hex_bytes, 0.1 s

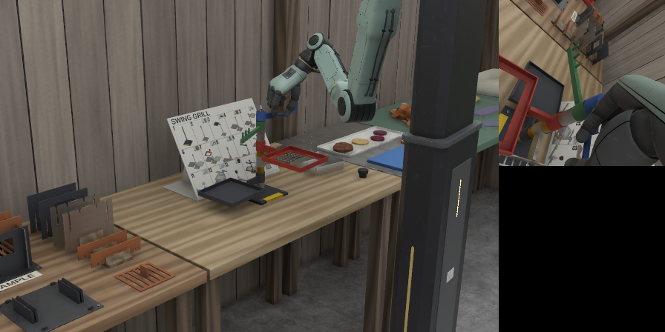R 111 604 2270, -13 97 22, -86 0 -51, 12, tips 20 35 148, 20 78 150, 8 52 89, -13 48 80. Base. Camera 887, 0 33 94, 100 0 0

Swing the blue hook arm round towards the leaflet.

7D980280B800800800E5E800800800800800800800800800800800800800800800
